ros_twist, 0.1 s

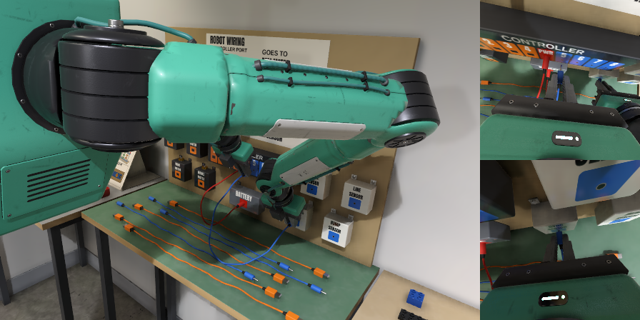R 642 -186 886, 56 0 -83, 1 -100 0, 11. L 619 -29 1001, 59 1 -81, 0 -100 -1, 11. Base. Camera -146 -589 1385, 75 57 -35, 62 -79 5

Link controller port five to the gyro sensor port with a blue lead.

right_twist: {linear: {x: 0.024, y: 0.003, z: 0.000}, angular: {x: 0.00, y: 0.00, z: 0.00}}
right_gripper: {position: 0.000}
left_twist: {linear: {x: 0.000, y: 0.000, z: 0.000}, angular: {x: 0.00, y: 0.00, z: 0.00}}
left_gripper: {position: 0.000}
cmd_vel: {linear: {x: 0.000, y: 0.000}, angular: {z: 0.00}}
